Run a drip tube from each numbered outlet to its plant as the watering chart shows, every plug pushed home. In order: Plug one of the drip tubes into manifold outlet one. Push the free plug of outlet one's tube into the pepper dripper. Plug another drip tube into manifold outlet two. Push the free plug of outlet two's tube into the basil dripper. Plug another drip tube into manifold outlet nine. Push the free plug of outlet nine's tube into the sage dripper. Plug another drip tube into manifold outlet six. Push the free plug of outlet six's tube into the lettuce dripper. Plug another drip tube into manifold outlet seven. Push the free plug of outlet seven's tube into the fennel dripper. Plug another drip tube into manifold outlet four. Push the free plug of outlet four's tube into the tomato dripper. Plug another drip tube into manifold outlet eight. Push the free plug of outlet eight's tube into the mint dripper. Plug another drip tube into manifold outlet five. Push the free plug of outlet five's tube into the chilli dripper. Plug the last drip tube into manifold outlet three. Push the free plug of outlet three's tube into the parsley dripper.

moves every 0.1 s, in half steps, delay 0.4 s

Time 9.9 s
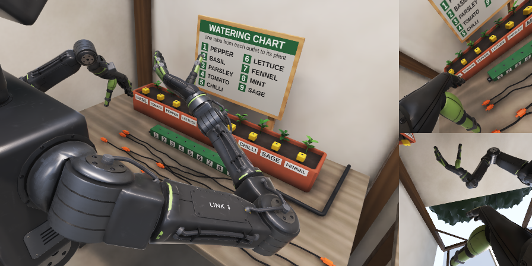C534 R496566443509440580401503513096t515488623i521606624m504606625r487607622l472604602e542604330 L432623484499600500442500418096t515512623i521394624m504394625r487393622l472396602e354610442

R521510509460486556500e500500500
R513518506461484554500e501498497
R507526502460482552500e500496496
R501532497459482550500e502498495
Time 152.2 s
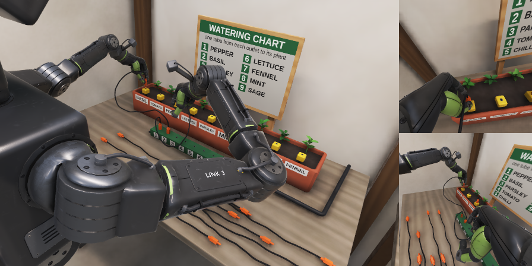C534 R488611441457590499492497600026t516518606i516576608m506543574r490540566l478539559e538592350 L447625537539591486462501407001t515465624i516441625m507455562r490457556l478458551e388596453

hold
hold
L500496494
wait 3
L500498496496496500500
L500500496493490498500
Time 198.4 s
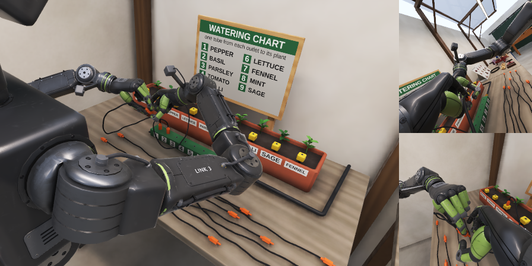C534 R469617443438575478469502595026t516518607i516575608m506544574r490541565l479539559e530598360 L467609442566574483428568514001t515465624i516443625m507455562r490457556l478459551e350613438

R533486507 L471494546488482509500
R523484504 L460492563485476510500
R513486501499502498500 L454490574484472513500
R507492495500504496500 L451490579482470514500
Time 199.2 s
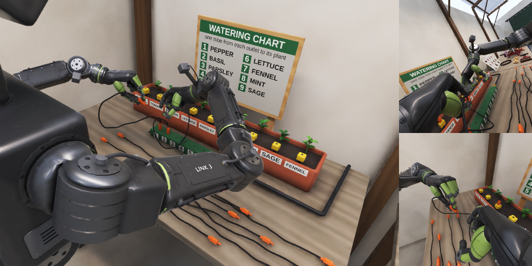C534 R478615446438576479470503595026t516518607i516575608m506544574r490541565l479539559e530596361 L455608461561578486421560486001t515465624i516443625m507455562r490457556l478459551e340603438

R525482482508520477500 L452490581482470514500
R520484486506516483500 L454490580482470514500
R511490489505510490500 L463492581482468515500
R506494493 L477494584482468515500
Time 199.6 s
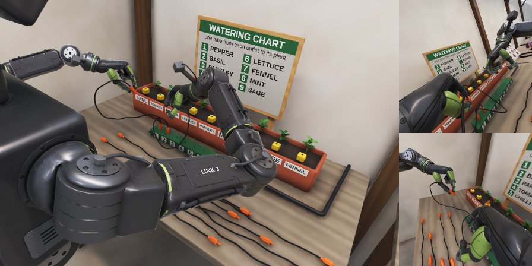C534 R484612443449586492484500599026t516518607i516575608m506544574r490541565l479539559e537592353 L444606480556582489422547460001t515465624i516443625m507455562r490457556l478459551e336596438

L501496585484470513500
R501498497500500500500 L521500586484470513500e574496542
R501498497 L532502586482470515500e588486545
L534500588482468515500
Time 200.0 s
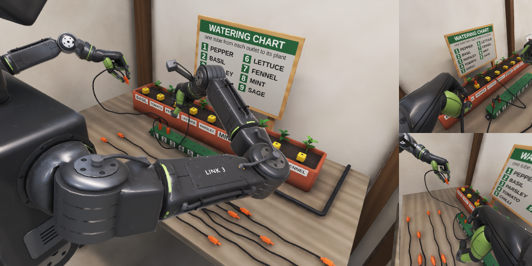C534 R487610441457590499492497600026t516518607i516575608m506544574r490541565l479539559e539589350 L436605499550586489430532436001t515465624i516443625m507455562r490457556l478459551e340593442

L538502586484468515500
L537504584486470514500
L531512569487476511500
L524520551491482510500
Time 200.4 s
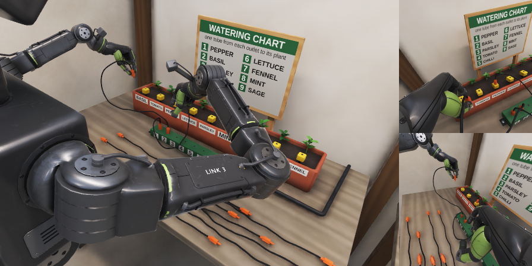C534 R488610441457590499492497600026t516518607i516575608m506544574r490541565l479539559e539589350 L440606519544589486445515418001t515465624i516443625m507455562r490457556l478459551e358591451

L515534526496488506500
L507544508
L502552499
L499550498501500502500
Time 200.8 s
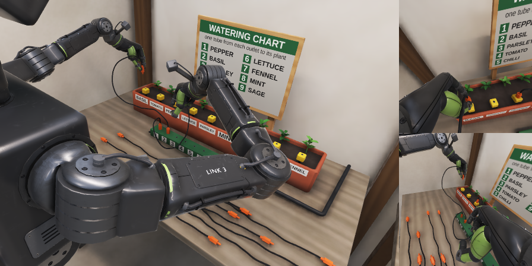C534 R488610441457590499492497600026t516518607i516575608m506544574r490541565l479539559e539589350 L446610535539590483460501408001t515465624i516443625m507455562r490457556l478459551e381583456

L501542497
L502530495
L502516495
hold
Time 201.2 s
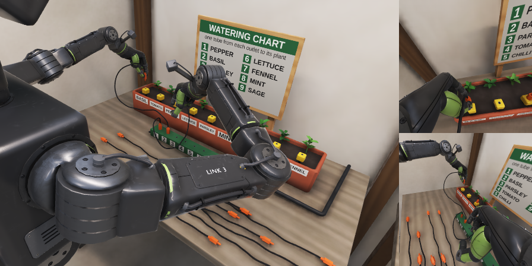C534 R487610441457590499492497600026t516518607i516575608m506544574r490541565l479539559e539589350 L447621536539591484462500408001t515465624i516443625m507455562r490457556l478459551e383587455

hold
hold
hold
hold
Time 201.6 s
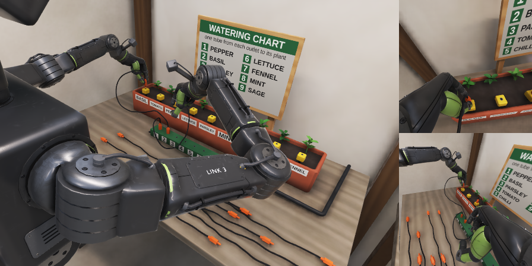C534 R487610441457590499492497600026t516518607i516575608m506544574r490541565l479539559e539589350 L447625536538591484462500408001t515465624i516443625m507455562r490457556l478459551e384589455

hold
L500496494
hold
hold
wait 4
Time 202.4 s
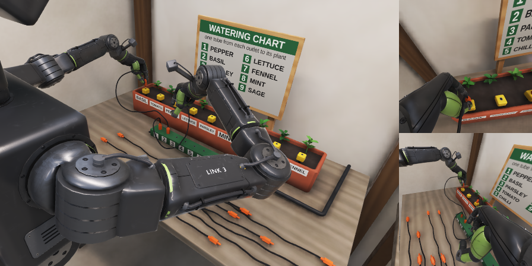C534 R487610441457590499492497600026t516518607i516575608m506544574r490541565l479539559e539589350 L447625536538591484462500408001t515465624i516443625m507455562r490457556l478459551e383590455

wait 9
L500498496
L503500497498500501500
L503504497496500501500
L501506497
L499510496498500501500
L500510496
L500508496
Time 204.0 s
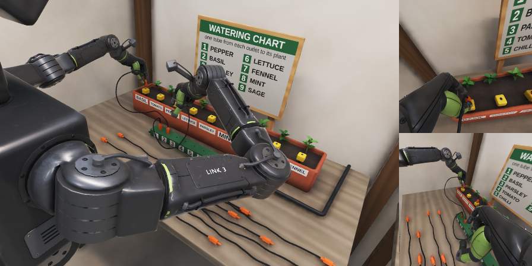C534 R487610441457590499492497600026t516518607i516575608m506544574r490541565l479539559e539589350 L448626536538591483462498408001t515465624i516443625m507455562r490457556l478459551e385589455

L500508496
hold
hold
hold
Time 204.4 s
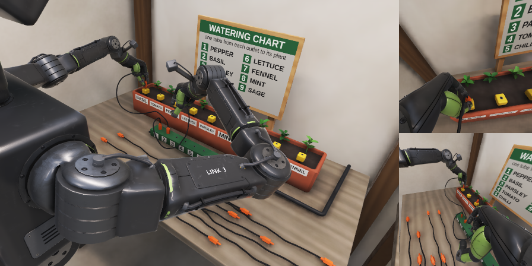C534 R487610441457590499492497600026t516518607i516575608m506544574r490541565l479539559e539589350 L448628536538591482462498408001t515465624i516443625m507455562r490457556l478459551e387589455

L498510494t503473489i505526488
L498516494t503471488i505528486
L495522493
L495528493t503471487
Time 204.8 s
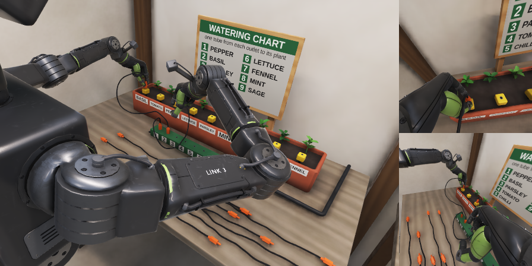C534 R487610441457590499492497600026t516518607i516575608m506544574r490541565l479539559e539589350 L448628536538591482462498408001t515465624i516443625m507455562r490457556l478459551e387589455

L495530493
L497530493
L498518494
L499510496
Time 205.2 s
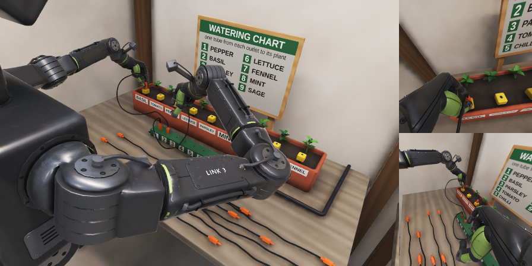C534 R487610441457590499492497600026t516518607i516575608m506544574r490541565l479539559e539589350 L448629536539590483462499408000t516464624i517443625m507455562r490457556l478459551e386590455

L501504497
L501500497
L500498496
hold
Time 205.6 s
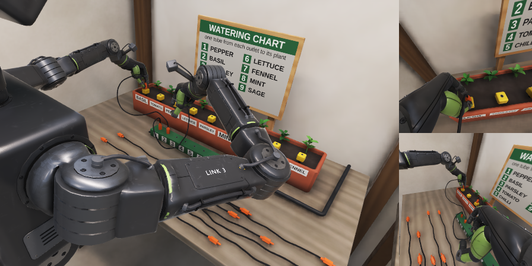C534 R487610441457590499492497600026t516518607i516575608m506544574r490541565l479539559e539589350 L447630536539591482462498408000t515464624i517443625m507455562r490457556l478459551e386591455

hold
L500496496t503472488
L500492496t503475490i504526488
Lt503476490i504524489
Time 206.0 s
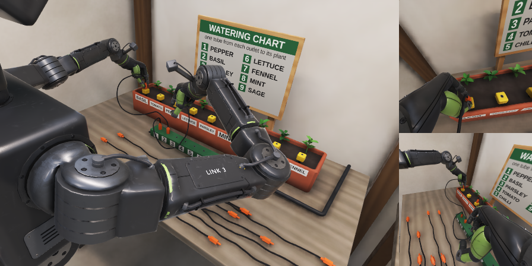C534 R487610441457590499492497600026t516518607i516575608m506544574r490541565l479539559e539589350 L447630536538591482462497408000t515464624i517443625m507455562r490457556l478459551e387590455

L500492496t503477491i504523490
Lt503477491
Lt503478492i504522491
hold
hold
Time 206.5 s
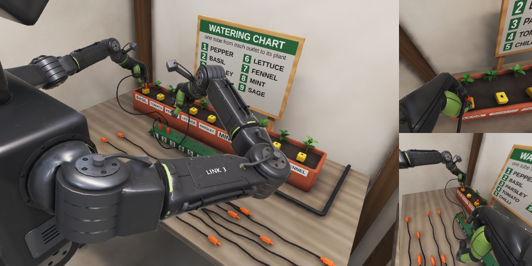C534 R487610441457590499492497600026t516518607i516575608m506544574r490541565l479539559e539589350 L448630536538591482462497408001t514465624i516443626m507455562r490457556l478459551e386590455

R520500479500508496500t499493507i498510511 Lt503482493i503518492m500500501r500500501
R543502462500516489500t499489513i498513514 L500494496t501494497i500505497m500500504r500500503l500500503
R564502445501522485500t499488513i499511512e531482436 Lt500509499i498490499m500501510r500501505l501502507
R578502435502526482500 L499492496t500514500i498485500m499500508r500502505l500501505
R583502431502530482500t499497503 L490482497t501515500i498483500r500501504l500501503
R583506431500530483500 L481476501t500511501i499491501m500500502l500500502
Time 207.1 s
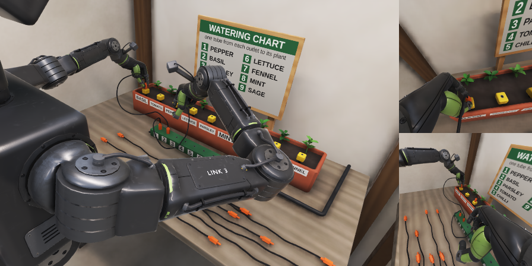C534 R492611438460592502498497600036t515513613i515584618m506544574r490541565l479539559e542588345 L447630536538591482462497408001t515465624i518443626m507455564r490457557l478459551e386590455

R581510432499530481500t500500501 L469462508501500504500t500504500m500500502r500500502
R580514435501530480500t501500500 L460450513503500507500i500501500r500500502
R580520435501530480500 L456438515505500513500t500498500m500500502r500500502l500500501
R580528435499530481500t499500500 L454430514507500517500
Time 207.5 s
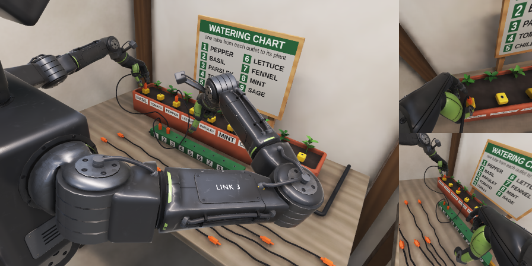C534 R510612424474596510519495598046t514506621i515588623m506544574r490541565l479539559e548585326 L446627537538591482462497408024t515480624i515426625m506455572r490458562l478460557e385589455

R578532435499530481500t499500500 L456422513507500519500m500501501r500501501
R576536436499530481500e495494431 L459420512508500520500r500501501l501501501
R573538439501528480500t499500500 L466420511510500520500
R569540445502526482500 L466424511509500518500r500501501
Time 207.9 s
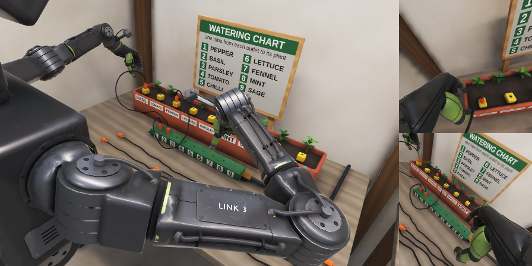C534 R529617410491599514540490591045t515506621i515588623m506544574r490541565l479539559e549584309 L436614541530594485462497408023t515480624i515427625m506456574r490458564l478460559e385580456

R549554460499520487500 L474442504506500515500
R530560473499512492500 L486468497
R514540486
R503512497499502498500
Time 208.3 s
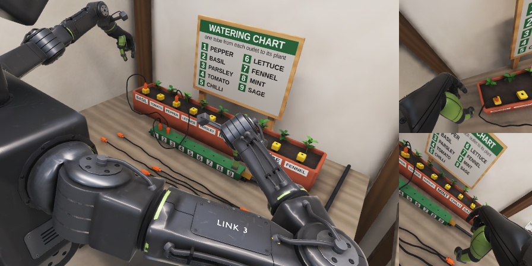C534 R545625397508598515557483580045t514506622i515588623m506544574r490541565l479539559e547584295 L428598544516598491462498407022t515479624i515427625m506457574r490459565l479461560e390565456

hold
hold
hold
hold
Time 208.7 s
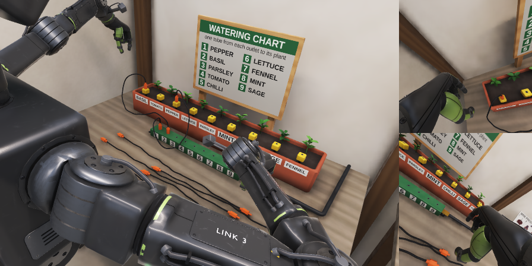C534 R550634393513598514561481577045t513506622i515588623m506544574r490541565l479539559e546586292 L426594545513599492463497407022t515479624i515427625m506457574r490460566l479461560e392561455

R497498499
hold
hold
R497498499
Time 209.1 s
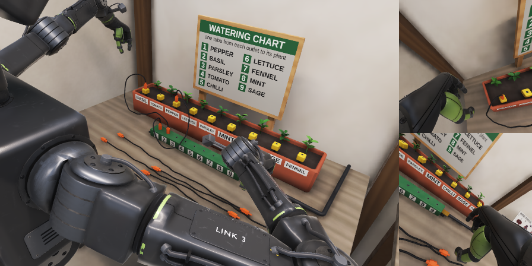C534 R550634393513598514561481577045t513506622i515588623m506544574r490541565l479539559e546586292 L426594545513599492463497407022t515479624i515427625m506457574r490460566l479461560e392561455

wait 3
R491502493499502503500t502505495i501490487 L503500486
R483508485496502506500t503511486i501488485 L507502474
R480510482493502505500t502512486i501490487 L502504467e434538506
R480510482493502505500t500503497i500502502m500500499 L504500466e451522502
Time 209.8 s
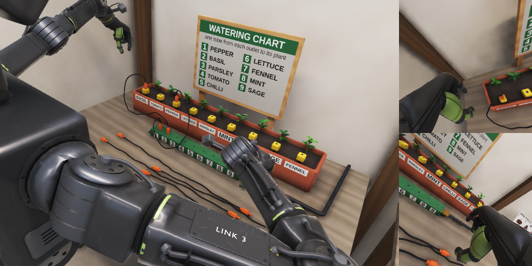C534 R550634393513598514561481577045t513506622i515588623m506544574r490541565l479539559e546586292 L426594545513599492463497407022t515479624i515427625m506457574r490460566l479461560e392561455

R471520475490504508500t500501496i500499499m501500500 L513504452
R463534465487506511500t501502497i501498498m501500500 L523506433
R461544466485506512500t501507494i501493494m500500499r500500499l500501499 L524508418
R470558473488504509500t500500499i500499498m499500500r500500501l500501500 L527510404
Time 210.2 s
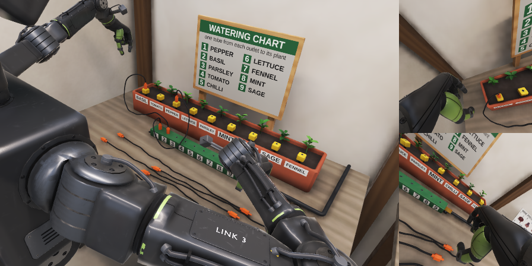C534 R546636391510599510563486577028t516517609i516576608m506544574r490541565l479539559e546586292 L427595540513599492463498407022t515479624i515427625m506457574r490460566l479461560e379570456

R480566482494502507500t500499500i500501500 L530512396
R492560490m500500501l500500501 L532514395
R497546497e499512509 L534512394
R500524500 L534512394
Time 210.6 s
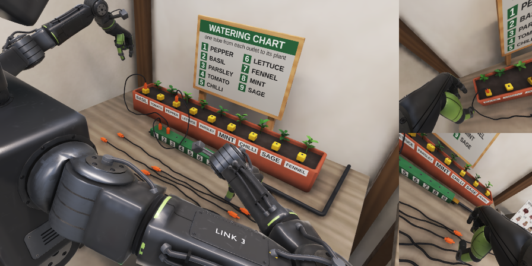C534 R538644384502600501566498575023t516520606i517573607m507544574r490541565l479539559e546589292 L432597525513599493463498407022t515479624i515427625m506457574r490460566l479461560e366578455

R500508500 L532512395
L532514395e497504499
L533512397
L533512397
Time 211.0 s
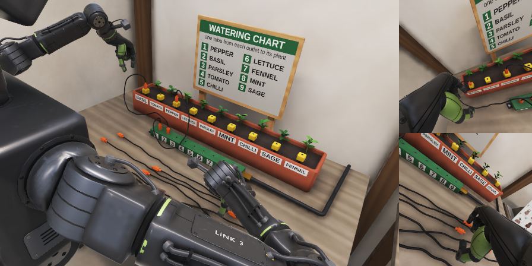C534 R536657382500600499567501575026t516518607i517575607m506544574r490541566l478539560e545591293 L439600502513599493463499407022t515479624i515427625m506457574r490460566l479461560e359582453

L532512400
L528512407
L522508425
L513504452
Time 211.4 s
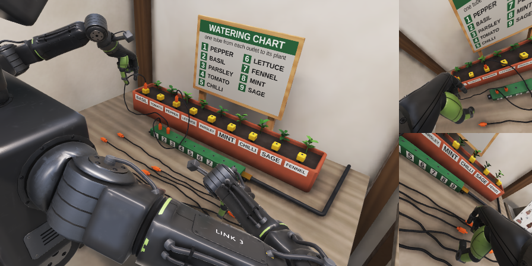C534 R537657382500600499567500575026t516518607i517575607m506544574r490541566l478539560e545592293 L446603480513599493463498407022t515479624i515427625m506457574r490460566l479461560e360583453

L506502476
L501500491
L499498496500500500500
hold
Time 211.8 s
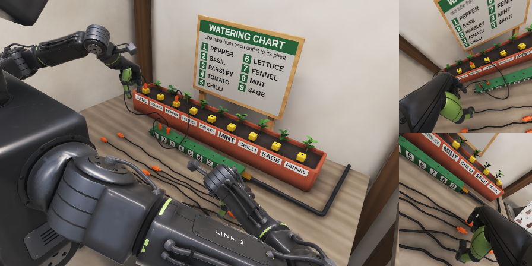C534 R537657382500600499567500575026t516518607i517575607m506544574r490541566l478539560e545592293 L452606462513599493463498407022t515479624i515427625m506457574r490460566l479461560e366585454

hold
hold
hold
L498498501
